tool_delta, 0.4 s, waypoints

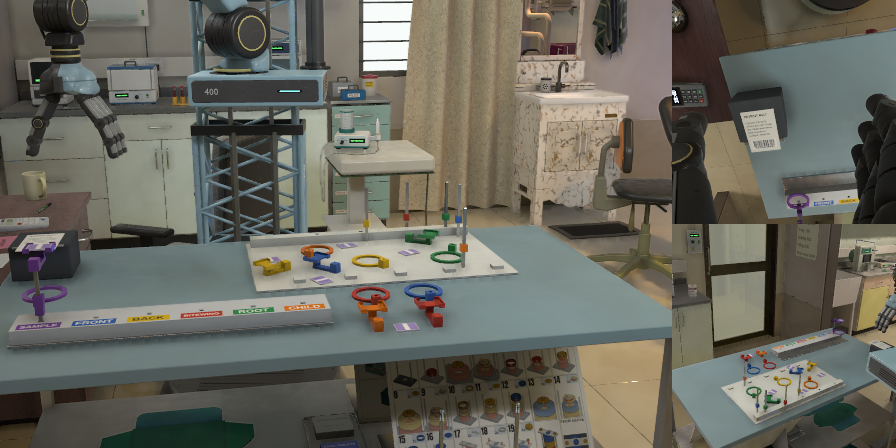R -561 271 1608, 0 100 0, 100 0 -2, 152, tips 0 -92 176, 30 90 178, 0 90 178, -30 90 178. Base. Camera 524, 0 27 96, 100 1 0

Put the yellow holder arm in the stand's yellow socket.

R524626437499500503500
